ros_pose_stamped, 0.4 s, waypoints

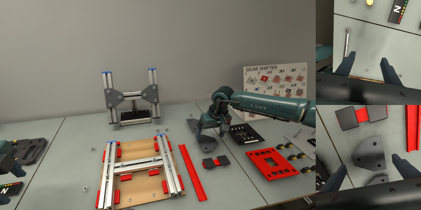R 475 -320 912, 0 0 -100, 2 100 0, 104. L 349 336 993, 0 0 -100, 100 0 0, 58. Base. Camera 115 -16 1380, 79 -15 -59, -18 -98 0
right_pose: {position: {x: 0.4749, y: -0.3199, z: 0.9118}, orientation: {x: 0.012, y: 1.000, z: 0.000, w: 0.000}}
right_gripper: {position: 0.1037}
left_pose: {position: {x: 0.3487, y: 0.3357, z: 0.9926}, orientation: {x: -0.707, y: -0.707, z: -0.001, w: 0.000}}
left_gripper: {position: 0.0578}
base: {forward: 0.0000, left: 0.0000, turn_left: 0.000}

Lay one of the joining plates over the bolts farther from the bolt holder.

right_pose: {position: {x: 0.4754, y: -0.3204, z: 0.8789}, orientation: {x: 0.012, y: 1.000, z: 0.000, w: 0.000}}
left_pose: {position: {x: 0.3489, y: 0.3360, z: 0.9927}, orientation: {x: -0.707, y: -0.707, z: -0.001, w: 0.002}}
base: {forward: -0.0004, left: 0.0002, turn_left: 0.000}
